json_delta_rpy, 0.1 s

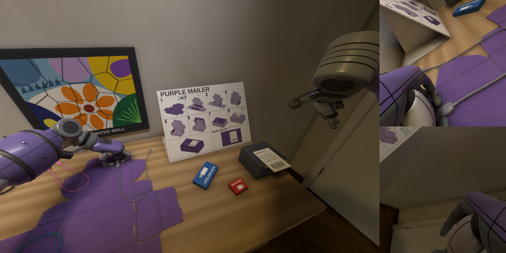R 526 -387 253, -8 -60 -80, 96 -27 11, 14, tips 15 27 124, 15 67 126, 6 44 74, -10 40 66. L 594 298 -2, 1 0 -100, -46 89 0, 11, tips 18 -28 106, 18 -65 107, 7 -43 74, -10 -40 66. Base. Head 0 33. Camera 200 0 440, 84 0 -54, 0 -100 0

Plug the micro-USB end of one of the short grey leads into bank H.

{"left": {"position": {"x": -0.5, "y": 0.1, "z": -0.5}, "rotation": {"roll": 0.0, "pitch": 0.2, "yaw": -0.1}, "grip": 0.06, "thumb": {"thumb_x": 0.0, "thumb_y": -1.6, "thumb_z": 0.5}, "index": {"index_x": 0.1, "index_y": 2.0, "index_z": 0.2}}}
